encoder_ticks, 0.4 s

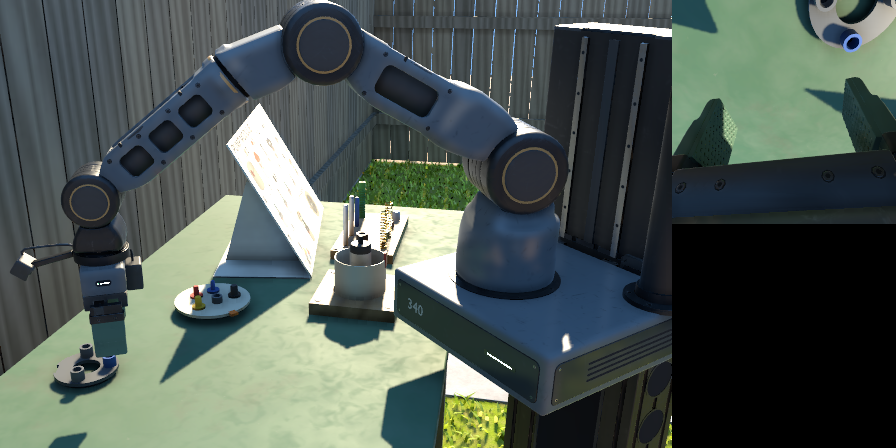R joints 23 51 77 1 51 -8, 579 -200 110, 0 0 -100, -25 -97 0, 94. Torso joints 565. Base. Camera 759 677 561, -49 -80 -34, -85 52 0
2304,2628,2929,2058,2630,1952,94,565,0,0,2048

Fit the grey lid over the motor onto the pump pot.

2372,2758,2772,2054,2655,1947,94,565,0,0,2048
